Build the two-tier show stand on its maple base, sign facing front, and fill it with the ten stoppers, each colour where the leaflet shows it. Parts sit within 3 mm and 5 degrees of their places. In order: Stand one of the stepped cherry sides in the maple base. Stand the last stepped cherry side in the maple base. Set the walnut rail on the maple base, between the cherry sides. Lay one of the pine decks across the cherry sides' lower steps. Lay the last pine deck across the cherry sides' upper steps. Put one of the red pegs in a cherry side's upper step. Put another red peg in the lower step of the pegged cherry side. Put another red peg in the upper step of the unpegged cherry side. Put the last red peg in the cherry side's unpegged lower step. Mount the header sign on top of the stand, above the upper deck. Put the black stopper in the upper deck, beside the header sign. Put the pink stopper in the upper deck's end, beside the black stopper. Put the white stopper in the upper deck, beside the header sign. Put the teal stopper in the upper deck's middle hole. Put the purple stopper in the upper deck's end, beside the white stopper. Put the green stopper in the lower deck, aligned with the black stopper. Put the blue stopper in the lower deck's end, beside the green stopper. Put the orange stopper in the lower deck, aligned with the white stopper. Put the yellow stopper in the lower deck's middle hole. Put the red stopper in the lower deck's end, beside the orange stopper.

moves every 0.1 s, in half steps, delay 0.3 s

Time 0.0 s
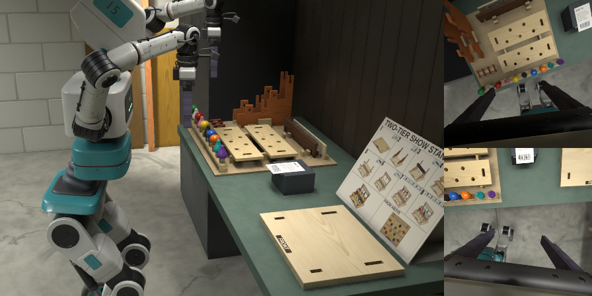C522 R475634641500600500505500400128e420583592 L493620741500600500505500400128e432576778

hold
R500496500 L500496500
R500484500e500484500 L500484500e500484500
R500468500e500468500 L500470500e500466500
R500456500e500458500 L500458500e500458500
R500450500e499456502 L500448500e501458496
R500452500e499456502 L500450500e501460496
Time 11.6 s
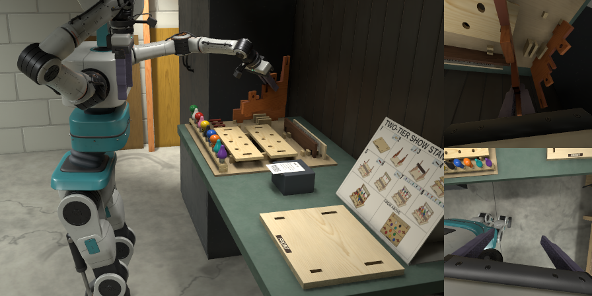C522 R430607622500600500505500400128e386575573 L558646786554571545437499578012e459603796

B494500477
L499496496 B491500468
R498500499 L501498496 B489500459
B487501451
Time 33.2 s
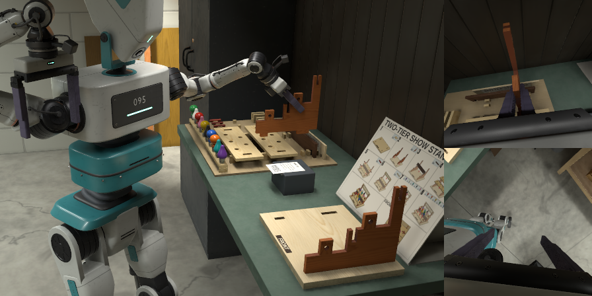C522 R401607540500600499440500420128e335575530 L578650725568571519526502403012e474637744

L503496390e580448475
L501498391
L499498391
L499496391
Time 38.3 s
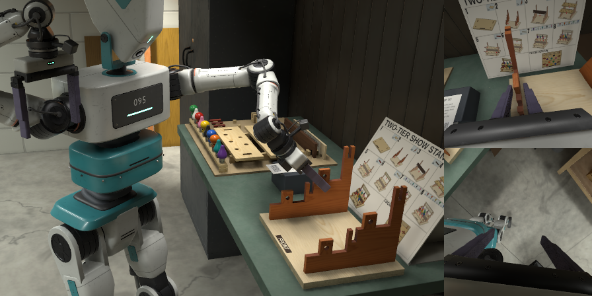C522 R401607540500600500440500420128e335575530 L579668596568571517524500403030e534600657

L505432565510524514500e497464593
L519446572512528516500e493474600
L524456575514530515500
L526460574514530515500
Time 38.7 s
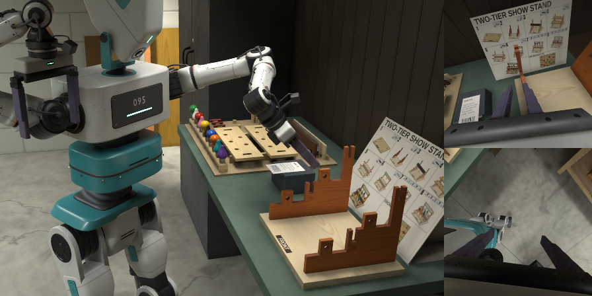C522 R401607540500600500440500420128e335575530 L571649601566574512514504401030e533591665

L526460574514528515500
L524458576515528513500
L517464570515526511500
L509472555512522507500
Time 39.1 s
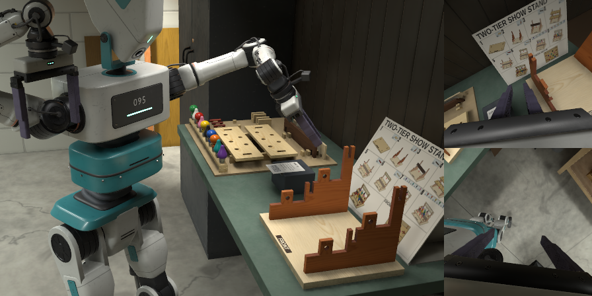C522 R401607540500600500440500420128e335575530 L576639618559581505490514401030e531588687

L504480536509514504500
L502492516
hold
L502500500500500500500
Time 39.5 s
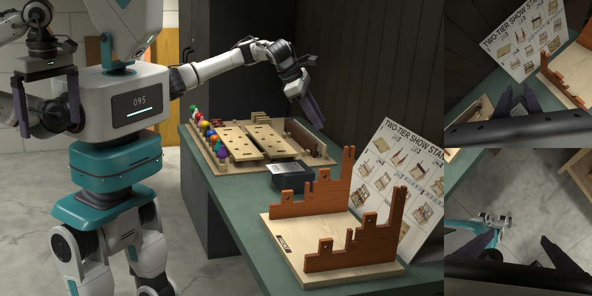C522 R401607540500600500440500420128e335575530 L579632632554584502470521407030e527590701

hold
hold
B501500495
B501500481
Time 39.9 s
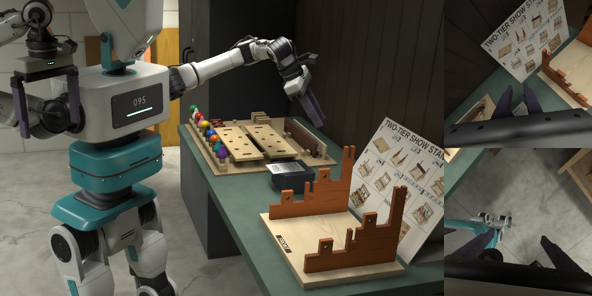C522 R401607540500600500440500420128e335575530 L580631633553585502469522408030e526590703

L500502498 B500500464
R498500499 L497500497 B499500450
L497498497 B500500443
R498500500 B500500444
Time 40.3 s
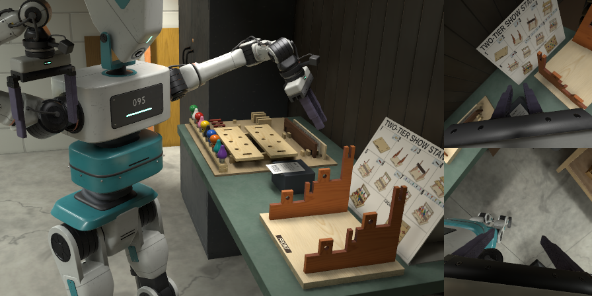C522 R398607540500600500437500422128e333575532 L580632626553585500465522409030e528590700

B500500453
B500500468
L500500502 B501500487
R504500499 L503500503 B507500499
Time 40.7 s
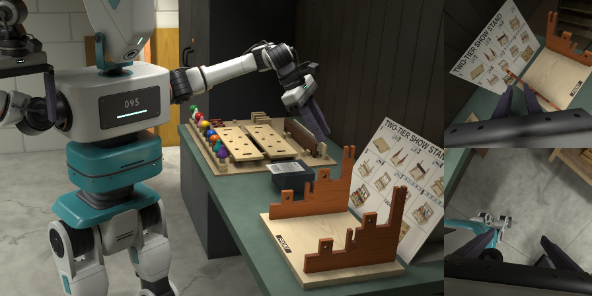C522 R382607544500600500425500434128e318576546 L576631598553585491451522416030e538590679

R504500499 L503502503 B518500502
B532500501
B544500500
B552500499
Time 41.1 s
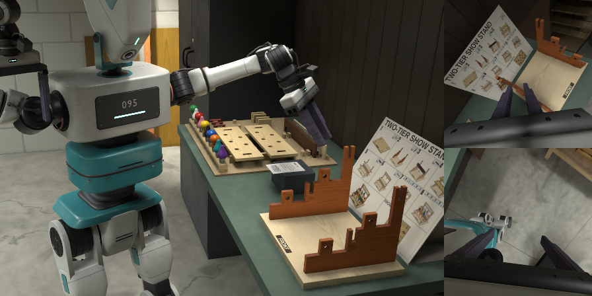C522 R380607544500600499422500437128e314576551 L576631591552584489448522418030e541590671

B558500500
B561500500
B561500500
B557500500
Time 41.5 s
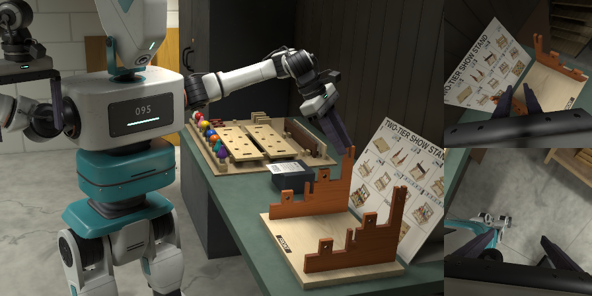C522 R393607528500600499422500437128e325575537 L589632575552585489447522418030e552591658

B551500500
B542500500
B532500500
B519500500
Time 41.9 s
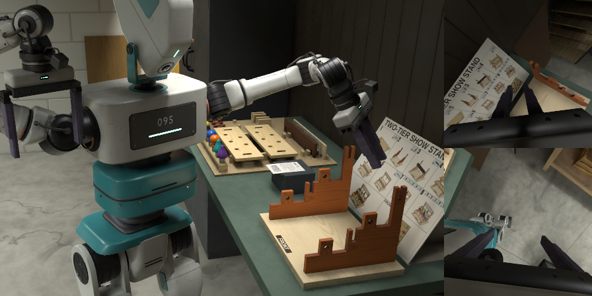C522 R410607507500600500422500437128e342575516 L606632554552585489447522418030e569590637

B507500501
B500500507
B499500519
B500500532
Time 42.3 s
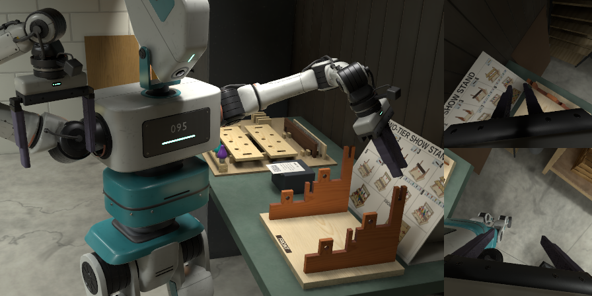C522 R418607497500600500422500437128e352575505 L614632544552585490447522418030e579590625

L502502501 B500500544
R502500500 B500500554
B501500562
R502500500 L500500502 B501500568
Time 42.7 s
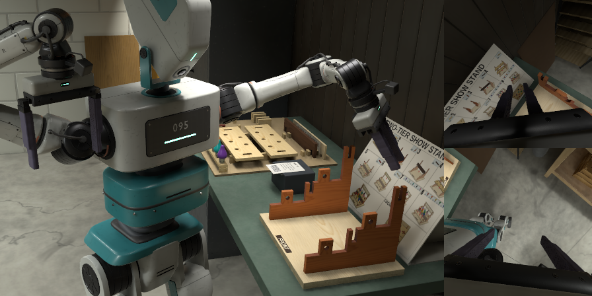C522 R424607496500600500427500432128e356575499 L616632557553585493454522414030e576590632

Le498494500 B500500572
B500500574
L498498500500498500500 B500500574
B500500571
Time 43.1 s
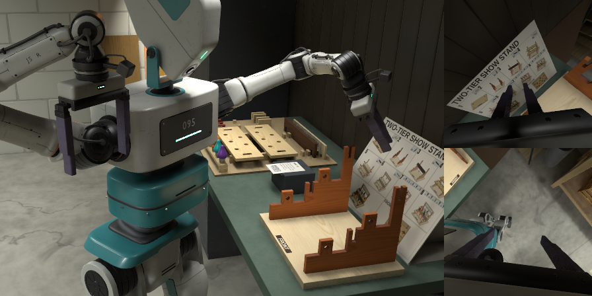C522 R439607492500600500440500420128e374575483 L618632585553585502469522408030e565591655

R500500500 B500500566
B500500559
B500500550
B500500539
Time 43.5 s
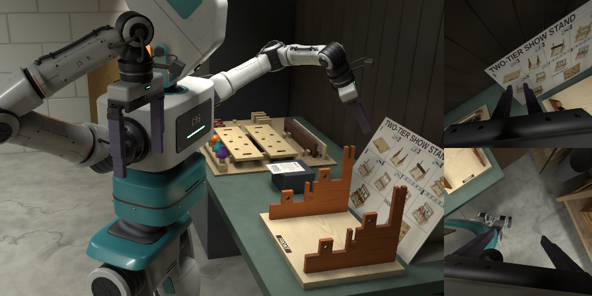C522 R463607492500600500462500408128e399575468 L612632627551585516494522403030e545590679

L501500498 B500500527
B500500515
R498500499 L501500496
hold
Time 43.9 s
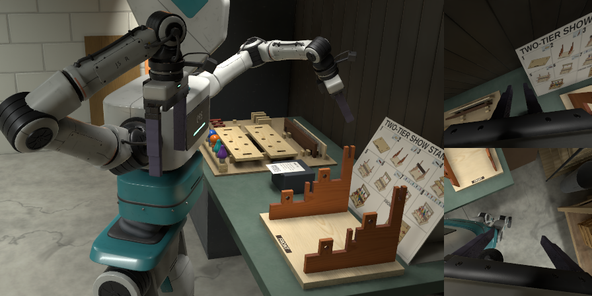C522 R476607495500600500475500403128e418575461 L604632650548585523508522403030e529590693

L500500500500502500500
hold
hold
hold
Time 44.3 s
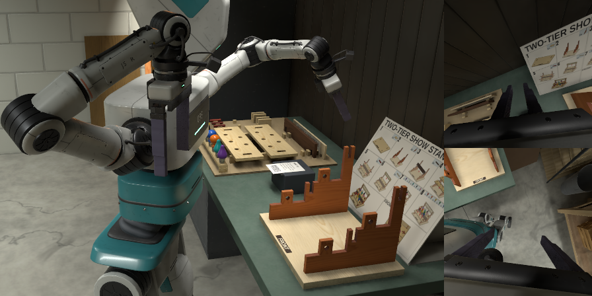C522 R477607495500600500477500403128e421575460 L603631652548585524509522403030e527590694

hold
L496510519499508504500
L491520541498518509500
L487528559497524513500
L487532567496528517500
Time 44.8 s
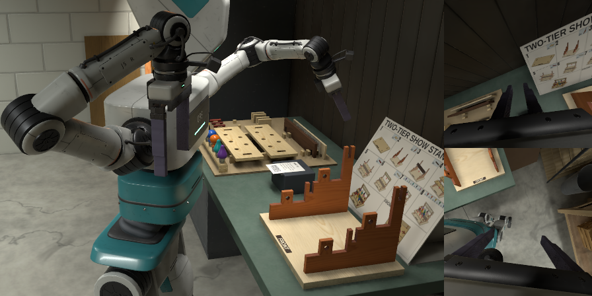C522 R477607495500600500477500403128e421575460 L603632652548585523508522403030e526590695

L486534571496530519500
L484534574498530517500
L483534574500530516500
L483534574502530518500
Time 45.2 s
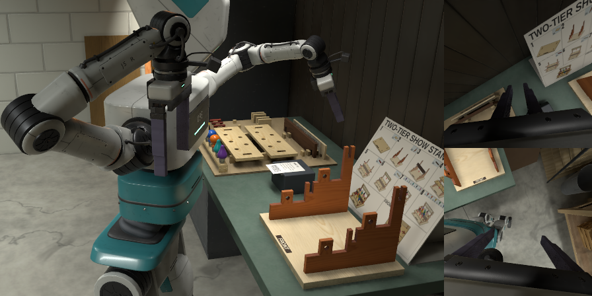C522 R477607495500600500477500403128e421575460 L601637664542590513489519402030e518597703

L484532574504530518500
L485532575504530518500
L483532576504530518500
L481534576506530515500
